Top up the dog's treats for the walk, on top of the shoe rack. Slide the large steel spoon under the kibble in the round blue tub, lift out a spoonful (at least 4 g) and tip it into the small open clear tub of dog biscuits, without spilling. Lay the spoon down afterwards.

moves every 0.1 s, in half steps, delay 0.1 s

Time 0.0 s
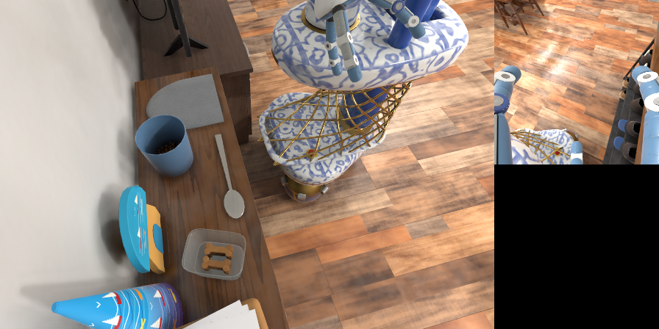C559 R548577347548566442413543477142t500418647i571541647m429541647e554486436

hold
R498500500499498504500t500506500i495497500m505497500
R496500501496496509500t500512500i490494500m510494500
R490502500493490521500t500511500i490494500m510494500
R482504499489484534500t500509499i491495499m509495499
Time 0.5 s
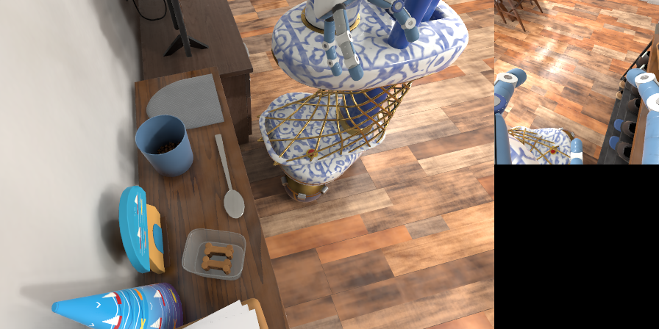C559 R546578347543569442410531470123t500430647i560535647m440535647e555486437

R476506498487482542500t500506500i491495500m509495500
R474506498487480544500t500505500i490495500m510495500
R474506498487478544500t500506500i490494500m510494500
R474506498489478543500t500507500i490494500m510494500
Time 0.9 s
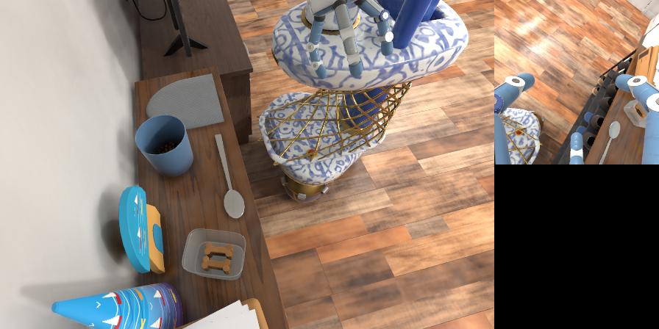C559 R540579347530574440410501456103t500437647i550529647m450529647e557486440

R473508499491476543500t500508500i490494500m510494500
R471510499493476544500t500508500i490494500m510494500
R471510499494476542500t500508500i490494500m510494500
R471510499496474542500t500508500i490494500m510494500
